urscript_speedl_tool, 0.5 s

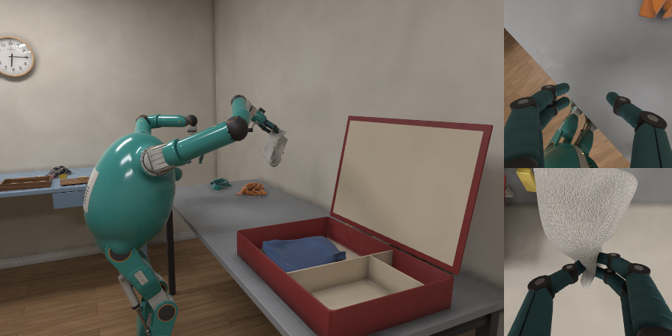R 113 156 1796, 74 58 35, -45 3 89, 6, tips 0 -10 143, 12 15 145, -12 11 145. L -337 362 2152, 4 100 7, 96 -2 -28, 54, tips 0 36 146, 12 -35 147, -12 -35 146. Base. Camera 608, 0 18 98, 100 0 0

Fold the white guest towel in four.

speedl(in_tool([0.000, 0.000, 0.000, 0.00, 0.00, 0.00]), a=5) # right
rq_move(255) # right
set_thumb([0.000, 0.000, 0.000]) # right
set_index([0.000, 0.000, 0.000]) # right
set_middle([0.000, 0.000, 0.000]) # right
speedl(in_tool([0.000, 0.000, 0.000, 0.00, 0.00, 0.00]), a=5) # left
rq_move(145) # left
set_thumb([0.000, 0.000, 0.000]) # left
set_index([0.000, 0.000, 0.000]) # left
set_middle([0.000, 0.000, 0.000]) # left
set_base([-0.002, 0.087, 0.002])
